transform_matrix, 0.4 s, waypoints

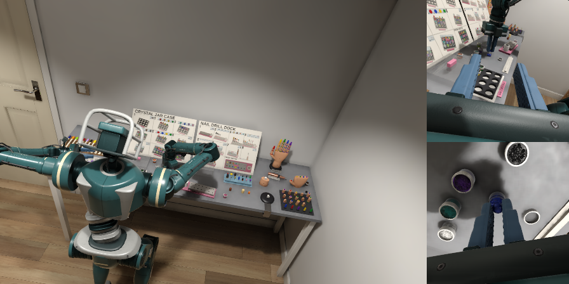R 440 -182 39, 0 0 -100, -76 -65 0, 13. L 329 242 187, 25 -97 0, -97 -25 1, 44. Base. Camera -843 -384 1369, 78 -2 -63, 10 -98 16
right matrix: 0.654 -0.757 -0.005 0.440 -0.757 -0.654 -0.001 -0.182 -0.002 0.004 -1.000 0.039; gripper: 0.013
left matrix: 0.013 -0.968 0.252 0.329 0.005 -0.252 -0.968 0.242 1.000 0.013 0.001 0.187; gripper: 0.044
base: 0.000 0.000 0.000

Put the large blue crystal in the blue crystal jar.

right matrix: 0.653 -0.757 -0.003 0.440 -0.757 -0.653 0.000 -0.182 -0.002 0.003 -1.000 0.035; gripper: 0.000
left matrix: 0.013 -0.968 0.252 0.329 0.005 -0.252 -0.968 0.242 1.000 0.013 0.002 0.187
